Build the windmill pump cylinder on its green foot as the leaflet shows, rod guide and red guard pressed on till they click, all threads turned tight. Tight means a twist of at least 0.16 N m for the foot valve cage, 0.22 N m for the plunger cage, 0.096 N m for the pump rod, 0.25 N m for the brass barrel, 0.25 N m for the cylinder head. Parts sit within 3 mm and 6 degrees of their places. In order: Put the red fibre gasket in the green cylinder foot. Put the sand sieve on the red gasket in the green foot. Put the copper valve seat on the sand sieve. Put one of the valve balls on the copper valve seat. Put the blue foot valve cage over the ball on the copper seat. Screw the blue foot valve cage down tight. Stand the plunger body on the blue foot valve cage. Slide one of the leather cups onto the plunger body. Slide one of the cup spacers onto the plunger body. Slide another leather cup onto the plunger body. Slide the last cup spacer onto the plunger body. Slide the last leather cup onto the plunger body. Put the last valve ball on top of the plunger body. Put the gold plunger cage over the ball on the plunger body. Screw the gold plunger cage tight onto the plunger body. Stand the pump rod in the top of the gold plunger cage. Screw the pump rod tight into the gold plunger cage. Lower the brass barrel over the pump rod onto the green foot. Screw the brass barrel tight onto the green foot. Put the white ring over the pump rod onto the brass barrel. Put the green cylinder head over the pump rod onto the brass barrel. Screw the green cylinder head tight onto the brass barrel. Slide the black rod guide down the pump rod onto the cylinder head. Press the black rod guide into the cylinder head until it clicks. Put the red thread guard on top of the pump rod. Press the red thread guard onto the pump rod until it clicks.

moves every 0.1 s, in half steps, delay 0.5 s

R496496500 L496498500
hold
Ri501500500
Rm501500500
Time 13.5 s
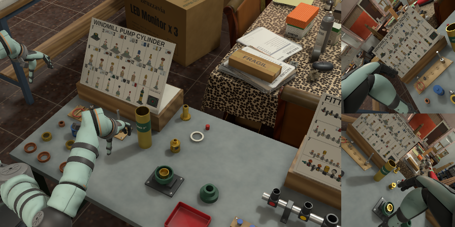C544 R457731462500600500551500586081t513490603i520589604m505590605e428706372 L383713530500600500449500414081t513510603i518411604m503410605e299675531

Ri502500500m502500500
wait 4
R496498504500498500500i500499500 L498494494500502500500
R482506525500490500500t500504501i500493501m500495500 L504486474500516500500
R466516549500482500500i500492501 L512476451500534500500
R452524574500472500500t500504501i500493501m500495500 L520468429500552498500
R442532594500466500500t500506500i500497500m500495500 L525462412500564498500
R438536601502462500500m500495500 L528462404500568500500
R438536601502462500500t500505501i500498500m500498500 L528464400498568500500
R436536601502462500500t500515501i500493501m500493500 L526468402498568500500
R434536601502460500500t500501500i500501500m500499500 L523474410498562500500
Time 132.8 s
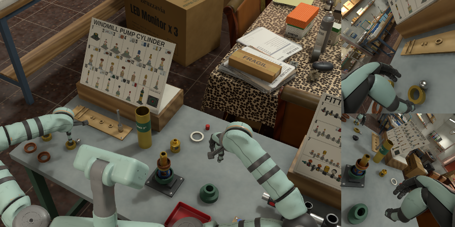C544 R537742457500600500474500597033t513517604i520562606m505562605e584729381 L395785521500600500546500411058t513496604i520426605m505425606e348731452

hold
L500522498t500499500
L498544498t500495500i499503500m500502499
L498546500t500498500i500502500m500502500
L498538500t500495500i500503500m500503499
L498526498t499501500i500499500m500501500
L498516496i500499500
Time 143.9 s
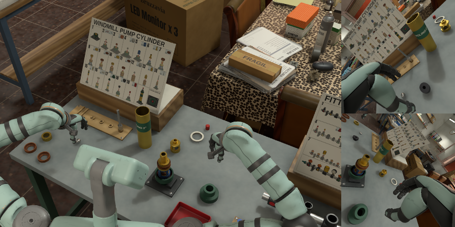C544 R537742457500600500474500597033t513517604i520562606m505562605e584730381 L411760499500600500467500406062t513498604i520424605m505423605e339729441

L389542533500486502500
L401552530500488500500
L418558524502488500500
L449554514502490502500
L479542506
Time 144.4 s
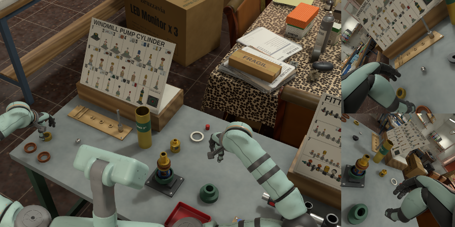C544 R537742457500600500474500597033t513517604i520562606m505562605e584730381 L378768510500600500478500402062t513498604i520424605m505423605e330733427

L496522500502498500500
L502504498
hold
hold
hold
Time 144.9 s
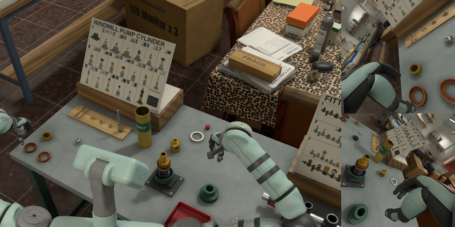C544 R537742457500600500474500597033t513517604i520562606m505562605e584730381 L354783518500600500489500401062t513498604i520424605m505423605e328736424

hold
L502498498
L504498498
hold
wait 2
L500520498
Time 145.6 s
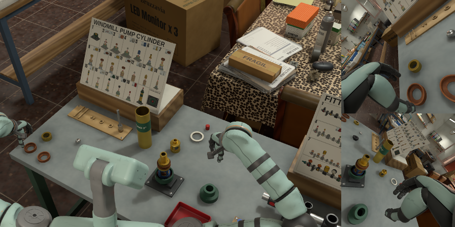C544 R537742457500600500474500597033t513517604i520562606m505562605e584730381 L353786518500600500490500400062t513498604i520424605m505423605e328737424

L500542498
L502546498
L502538498
L500526496
L500516496500500500500
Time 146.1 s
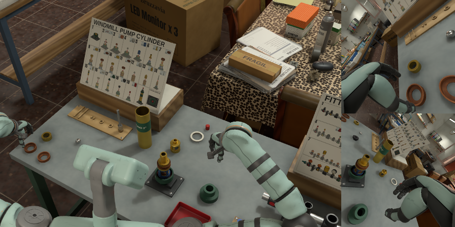C544 R537742457500600500474500597033t513517604i520562606m505562605e584730381 L353787518500600501490501400062t513498604i520424605m505423605e328737424

L500506498
hold
hold
Lt500496500i500503500m500503500
Lt500490500i500508500m500509500
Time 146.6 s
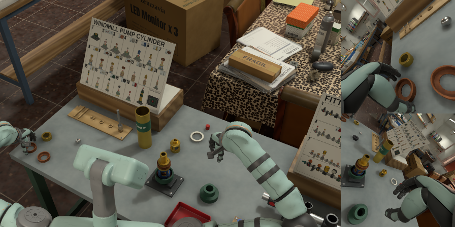C544 R537742457500600500474500597033t513517604i520562606m505562605e584730381 L354798518500600500490500400062t513498604i520424605m505423605e328739425

Lt500488500i500512500m500512500
Lt500496500i500501500m500502500
Lt500501500i500501500m500501500
Lt500497500i499502500m500501500
Lt500492500i499505500m500504500
Lt501488499i499506499m500505499
L500496498m500505499
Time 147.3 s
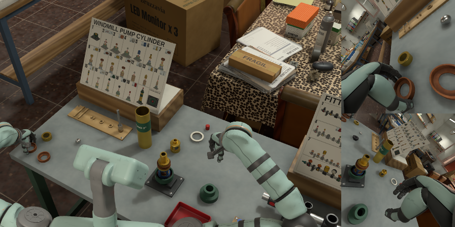C544 R537742457500600500474500597033t513517604i520562606m505562605e584730381 L354799518500600500490500400047t513490604i520431605m505431605e328739426

L500486498i500506499m500506499
L502474498t500489499
L508464495500502500500
L521458492500504500500
L549448484500506500500
L578440474500510500500
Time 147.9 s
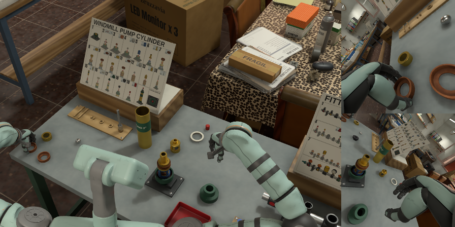C544 R537742457500600500474500597033t513517604i520562606m505562605e584730381 L354798518500600500490500400044t513489605i520432605m505432605e328739426

L597440468500512500500e509486513
L607444464500514500500e512486521
L611448463498514500500
L611452463498512500500
L613452465500514498500
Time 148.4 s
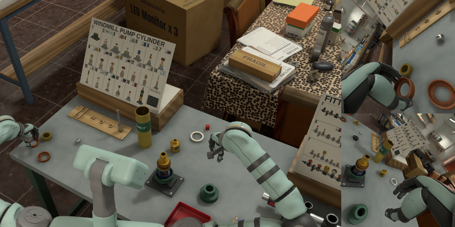C544 R537742457500600500474500597033t513517604i520562606m505562605e584730381 L362787516500600500486500401044t513489605i520432605m505433605e328737425

L615454463500514498500
L615458461498514500500
L613458463498514500500
L613460463500512498500e557472561
L615460463500512498500
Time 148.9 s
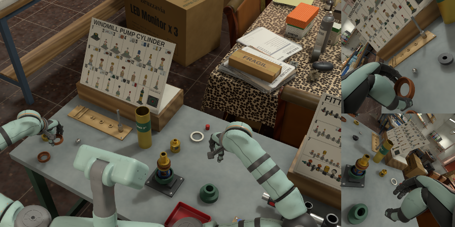C544 R537742457500600500474500597033t513517604i520562606m505562605e584730381 L391773506499600500474500403044t513489605i520432605m505433605e331734430

L613462461500514500500
L613466461500514500500
L615466463500514498500
L615468463500514498500
L615470461500512498500
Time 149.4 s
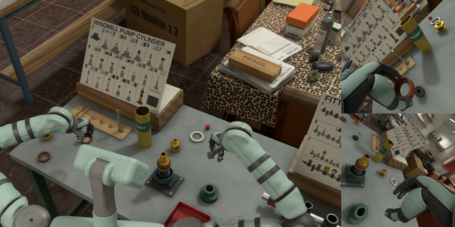C544 R537742457500600500474500597033t513517604i520562606m505562605e584729381 L424762496500600500463500407044t513489605i520432605m505433605e343729446

L615472461500512498500
L615476461500514498500
L613480461500514498500
L605492464500512498500
L591502471500510496500
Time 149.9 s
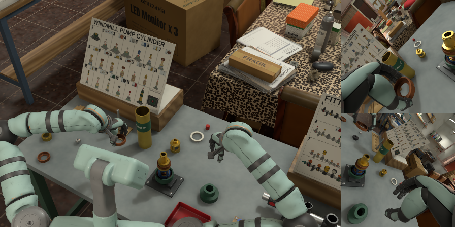C544 R537742457500600500474500597033t513517604i520562606m505562605e584729381 L456753486499600500451499413044t513489605i520432605m505433605e368719460

L556510482502508496500
L521514492
L502518496500502498500
L496520500
L498512500
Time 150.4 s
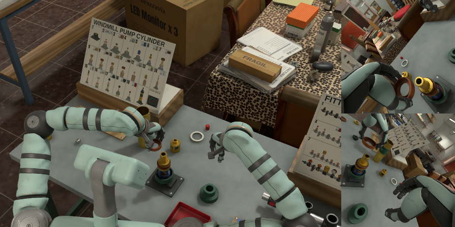C544 R538742457500600500474500597033t513517604i520562606m505562605e584729381 L488750475498600499441499419044t513489605i520432605m505433605e397712463

L498500498500500498500t502489498i499506500
L498496498
hold
hold
hold
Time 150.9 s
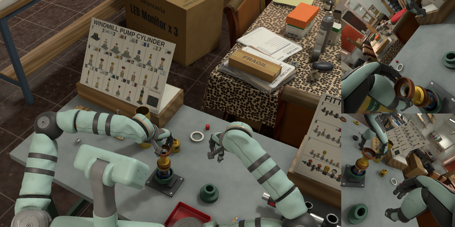C544 R537742457500600500474500597033t513517604i520562606m505562605e584729381 L493755474499600500439500421044t513489605i520432605m505433605e404714464

L496498498
L494498498
Lt499489499
hold
hold
L496500498
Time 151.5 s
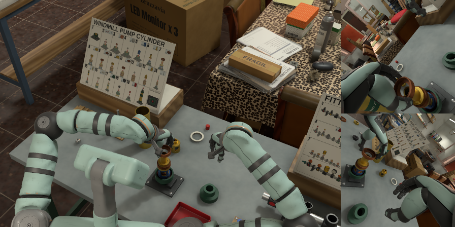C544 R537742457500600500474500597033t513517604i520562606m505562605e584729381 L493755474500600500439500421044t514489604i520432605m505433605e404715464

L496502498
L496504498
L498506498
L498508498
L498512498
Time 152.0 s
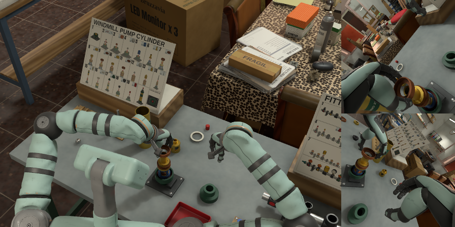C544 R537742457500600500474500597033t513517604i520562606m505562605e584729381 L493755474500600500439500421044t513489604i520432605m505433605e404715464

L496518498
L496524498
L498526498
L498522498
L498514498
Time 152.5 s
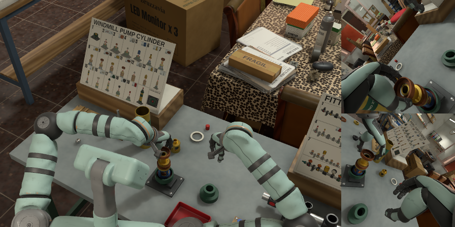C544 R537742457500600500474500597033t513517604i520562606m505562605e584729381 L493757474500600500439500421044t512489604i520432605m505433605e404716465

L496508498
L496504498
hold
hold
L498496498
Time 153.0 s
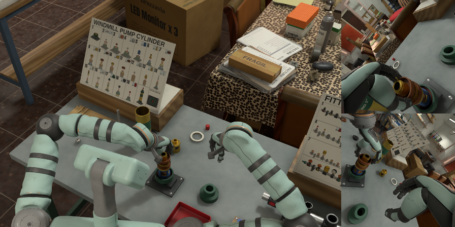C544 R537742457500600500474500597033t513517604i520562606m505562605e584729381 L493765474500600500439500421044t512489604i520432605m505433605e404719466

Lt501492499i500504499m500504499
Lt500497500i500501500m500501500
Lt500501500i500499500m500499500
Lt500501500i500499500m500499500
Lt500502500i500498500m500498500
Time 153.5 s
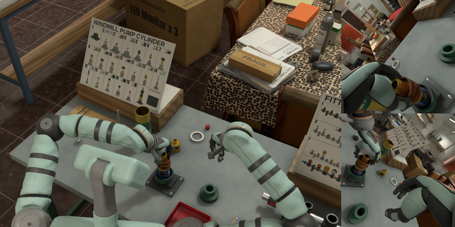C544 R538742457500600500474500597033t513517604i520562606m505562605e584729381 L493766474500600500439500421044t512489604i520432605m505433605e404720467

Lt500502500i500497500m500498500
Lt500506500i500494500m500494500
Lt500505500i500496500m500495500
hold
hold
L498494498
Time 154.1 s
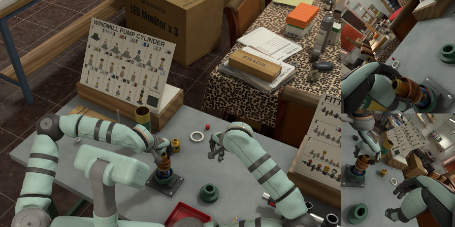C544 R537742457500600500474500597033t513517604i520562606m505562605e584729381 L493766474500600500439500421048t513491604i520431605m505431605e404720467

L498484498
L498470498
L496456498
L496448498
L494462500
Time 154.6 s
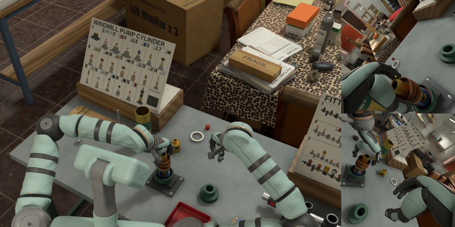C544 R537742457500600500474500597033t513517604i520562606m505562605e584729381 L493766474500600500439500421058t512496604i520426605m505425605e404720467

L488482503
L463492517
L431496531
L404502541
L390508547
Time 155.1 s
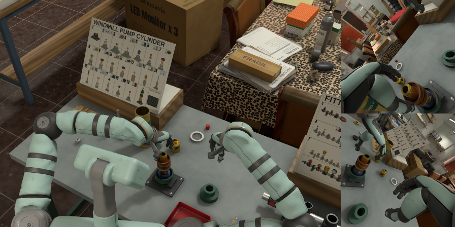C544 R537742457500600500474500597033t513517604i520562606m505562605e584729381 L492756474500600500439500421058t512496604i520426605m505425605e403716465

L386512549
L386516551
L386518551
L386518551
L386520549
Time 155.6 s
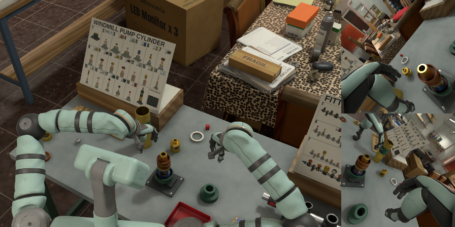C544 R537742457500600500474500597033t513517604i520562606m505562605e584729381 L476756482501600500439501421058t512496604i520426605m505425605e389718466

L386520549
L388520551
L388522551
L388522549
L390524549
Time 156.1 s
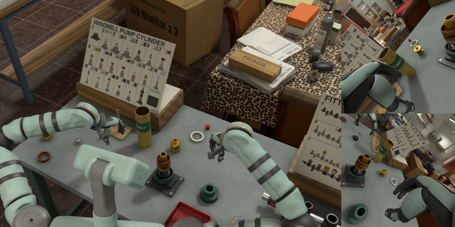C544 R537742457500600500474500597033t513517604i520562606m505562605e584729381 L444761497501600500439501421058t512496604i520426605m505425605e361728460

L390524549
L390526549
L390526549
L390528549
L394530548
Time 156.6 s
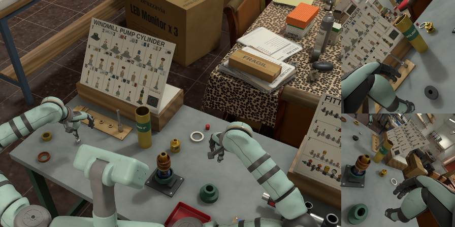C544 R537742457500600500474500597033t513517604i520562606m505562605e584729381 L413768511501600500439500421058t512496604i520426605m505425605e342737449

L400532546
L423530534
L450526522e507508511
L477518510e507506513
L494510502
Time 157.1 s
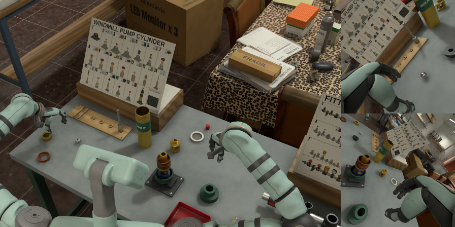C544 R537742457500600500474500597033t513517604i520562606m505562605e584729381 L382777526501600500439500421058t512496604i520426605m505425605e336742443

L500504498
hold
hold
hold
hold
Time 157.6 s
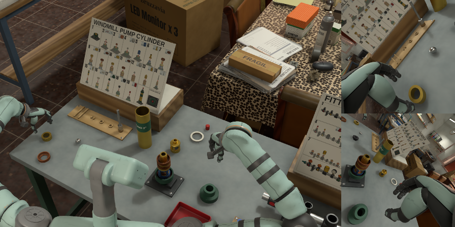C544 R537742457500600500474500597033t513517604i520562606m505562605e584729381 L367784533501600500439500421058t512496604i520426605m505425605e337746445

L504496496
hold
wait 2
L500522498t500496500i500501500m500501500
L500546498t501492500i500503500m500503500
L500546498t500497500i500501500m500501500
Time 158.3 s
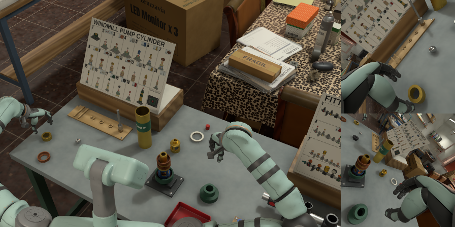C544 R537742457500600500474500597033t513517604i520562606m505562605e584729381 L367785533500600500439500421058t512496604i520426605m505425605e337747444

L500538496t500501500m500501500
L500526496
L500516498
L500508498
hold
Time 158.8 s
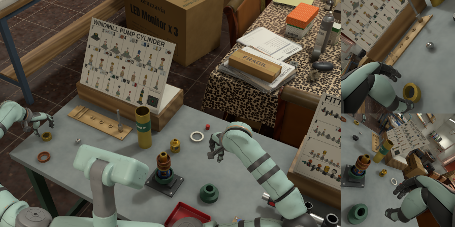C544 R537742457500600500474500597033t513517604i520562606m505562605e584729381 L367792533500600500439500421052t513491604i520427605m505427605e336749444

hold
hold
Lt500494500i500506500m500505500
Lt500489500i500511500m500511500
Lt500488500i500512500m500512500
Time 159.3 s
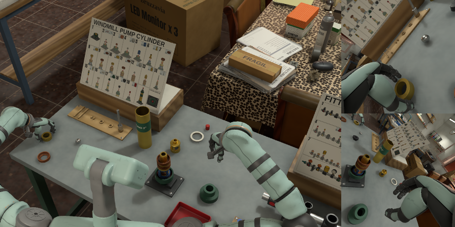C544 R537742457500600500474500597033t513517604i520562606m505562605e584729381 L367798533500600500439500421054t513494604i520427605m505427605e336751444

Lt500497500i500501500m500501500
Lt500494499i499501499m500501499
Lt501490498i499504499m500502499
L500490498m500504499
L500480498t501490498i500507499m500505499
L502472496m500506499
L506472494t500491499
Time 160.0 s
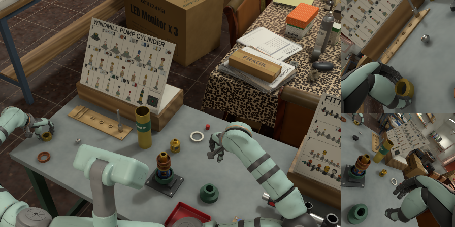C544 R537742457500600500474500597033t513517604i520562606m505562605e584729381 L367798533500600500439500421038t513486605i520435606m505435605e336751444

L523470488m500505499
L548462476
L573454464
L594450453
L604448448500500500500e508470505
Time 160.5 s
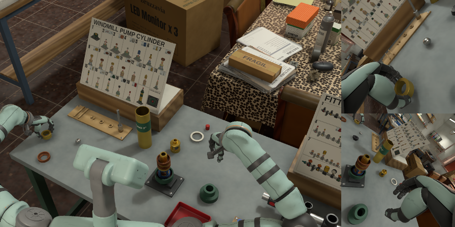C544 R537742457500600500474500597033t513517604i520562606m505562605e584729381 L367795533500600500439500421035t513483604i520436605m505436605e336750444

L608450448
L610454449
L610456449
L609456446
L609456446
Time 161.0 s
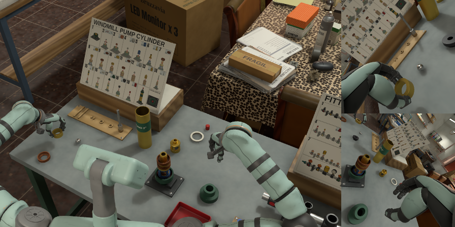C544 R537742457500600500474500597033t513517604i520562606m505562605e584729381 L386784524500600500439500421035t512484604i521436605m505437605e335745442

L609456446
L609458446t502489498i499505500m500504499
L611460447
L611460447
L609462446e586454535
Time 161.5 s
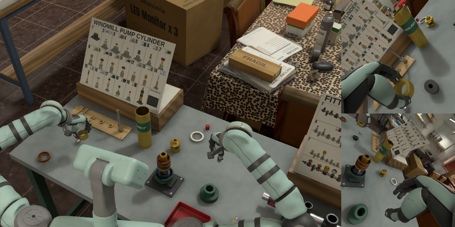C544 R537742457500600500474500597033t513517604i520562606m505562605e584729381 L416772510499600501439500421035t512484604i521436605m505437605e341739448

L609462446e590454529
L609462446
L609464446
L609468446
L609470446
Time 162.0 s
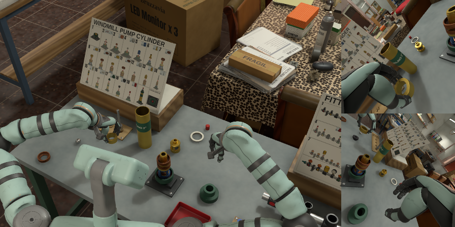C544 R537742457500600500474500597033t513517604i520562606m505562605e584729381 L447761495499600500439500421035t513484604i520436606m505437605e359730460

L596476451
L575486462t500490498i499506499
L546494476
L517500489
L500506498
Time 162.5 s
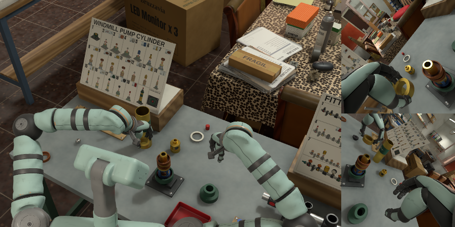C544 R538742457500600500474500597033t513517604i520562606m505562605e584730381 L478753481499600500439499421035t513484604i520436606m505437605e387717465

L496514500
L498514498
L498506498
hold
hold
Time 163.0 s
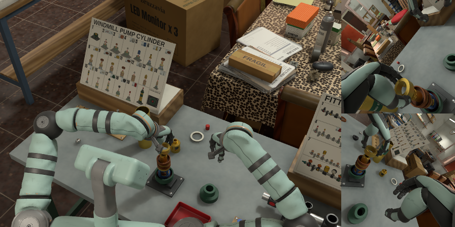C544 R538742457500600500474500597033t513517604i520562606m505562605e584730381 L493751474499600500439500421035t513484604i520436605m505437605e404712463

hold
hold
hold
L494496498
hold
hold
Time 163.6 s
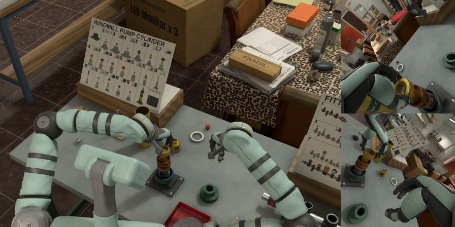C544 R537742457500600500474500597033t513517604i520562606m505562605e584730381 L493754474500600500439500421035t513484604i520436605m505437605e404714464

hold
L498500498
L496502496
L496504496
L496506498
L496508498
L498510498
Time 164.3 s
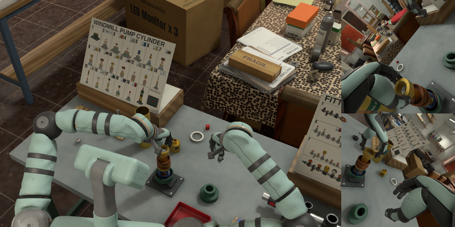C544 R537742457500600500474500597033t513517604i520562606m505562605e584730381 L493754474500600500439500421035t513484604i520436605m505437605e404714464

L498514498
L498520498
L498520498
L496516498t499490498
L496510498
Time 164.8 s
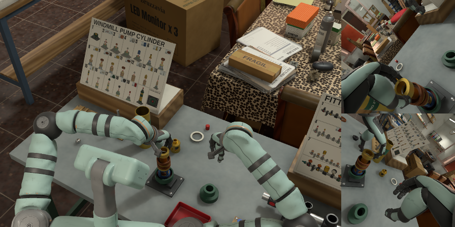C544 R537742457500600500474500597033t513517604i520562606m505562605e584730381 L493757473500600500439500421035t513484604i520436605m505437605e403715464

L498506498
hold
hold
hold
Lt501495500i500503500m500502500
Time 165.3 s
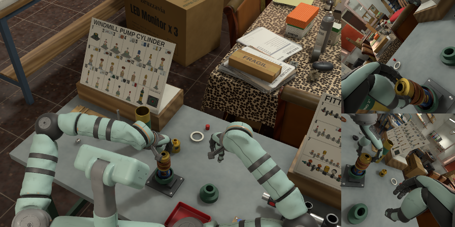C544 R537742457500600500474500597033t513517604i520562606m505562605e584730381 L493762473500600500439500421035t512484604i520436605m505437605e404717466

Lt501500500i500500501m500501500
Lt500501500i500499500m500499500
Lt500501500i500498500m500498500
Lt500502500i500498500m500497500
Lt500503500i500497500m500497500
Lt500509500i500492500m500492500
Lt501511500i500490499m500490500
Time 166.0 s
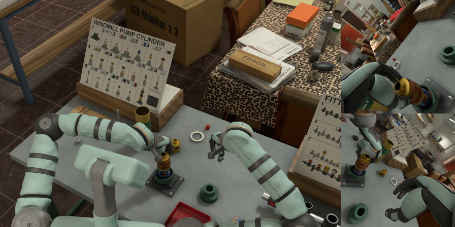C544 R537742457500600500474500597033t513517604i520562606m505562605e584730381 L493764473500600500439500421036t512485605i520436606m505436605e404718466

hold
hold
hold
hold
hold
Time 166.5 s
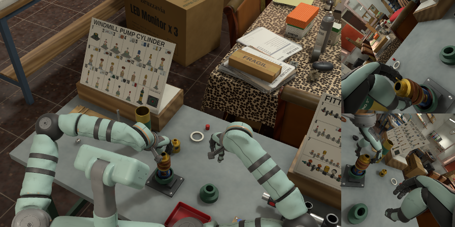C544 R537742457500600500474500597033t513517604i520562606m505562605e584730381 L493763473500600500439500421045t512489605i520431606m505432605e404718466

hold
L498490498
L498478498
L496468498
L496462498
L494468500
L490480501
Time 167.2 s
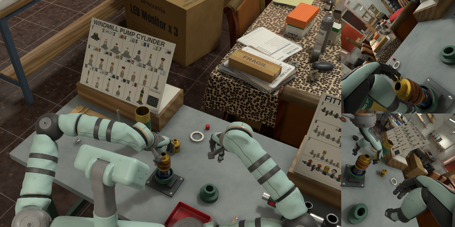C544 R537742457500600500474500597033t513517604i520562606m505562605e584730381 L493763473500600500439500421062t513498605i520423605m505424605e404718466

L467492505
L429498514
L400502522
L385508527
L379514529
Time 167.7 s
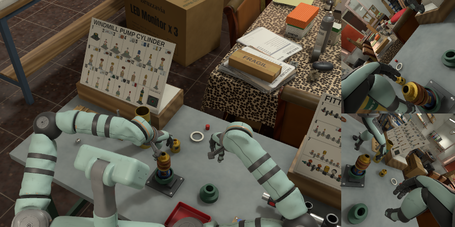C544 R537742457500600500474500597033t513517604i520562606m505562605e584730381 L492756474500600500439500421062t513498605i520423605m505424605e403715464

L379518529
L379520529
L379522529
L379524529
L379526529
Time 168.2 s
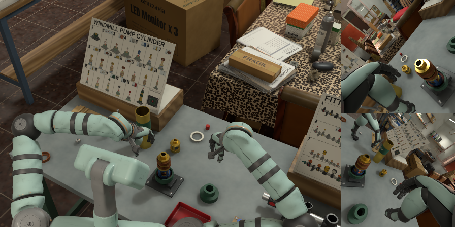C544 R537742457500600500474500597033t513517604i520562606m505562605e584730381 L472757479501600501439501421062t513498605i520423605m505424605e382718464

L379524529
L381526529
L381528529
L382528527
L383528529
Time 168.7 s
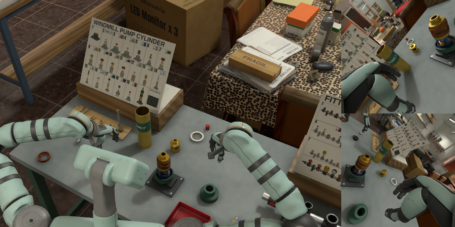C544 R537742457500600500474500597033t513517604i520562606m505562605e584730381 L439763488501600501439501421062t513498605i520423605m505424605e352728454

L385530529
L385532527
L387534527
L404534522
L431532515
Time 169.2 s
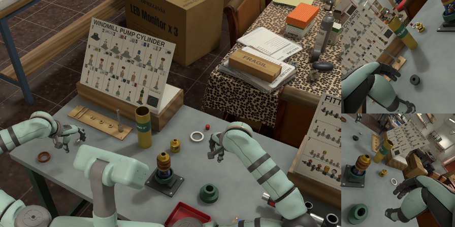C544 R537742457500600500474500597033t513517604i520562606m505562605e584730381 L406771496501600500439501421062t513498605i520423605m505424605e332735433

L459524509
L484516503
L496510498
L500502498
hold
